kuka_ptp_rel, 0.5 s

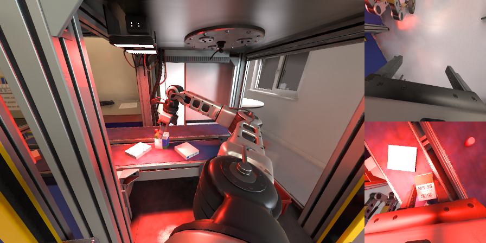R joints 99 103 -80 98 -85 89 -13, 344 -550 976, 34 5 -94, 16 -99 0, 43. L joints 16 121 2 97 123 -104 7, 305 460 1109, 0 0 -100, 0 100 0, 110. Torso joints 330. Base. Head -70 21. Camera 72 -87 1242, 32 -88 -36, -94 -34 0

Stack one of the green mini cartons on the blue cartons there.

R: PTP_REL {A1 -0.17, A2 -0.05, A3 -0.21, A4 -0.36, A5 0.42, A6 -0.15, A7 -0.18}
R: GRIP(57.6)
